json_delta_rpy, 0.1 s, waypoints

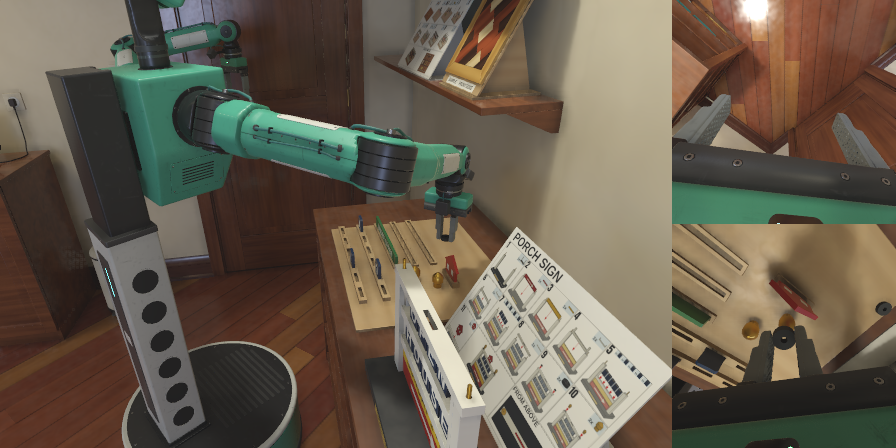R 511 -540 150, 0 0 -100, 24 -97 0, 23. L 477 375 434, 0 0 -100, 0 100 0, 110. Base. Camera -369 -1130 705, 58 68 -44, 74 -67 -5

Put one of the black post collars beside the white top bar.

{"right": {"position": {"x": -59.0, "y": -48.4, "z": 27.3}, "rotation": {"roll": -0.3, "pitch": 0.3, "yaw": 1.5}, "grip": 0.00}, "left": {"position": {"x": 0.2, "y": 0.3, "z": -0.1}}, "base": {"forward": 0.5, "left": 0.5, "turn_left": 0.0}}
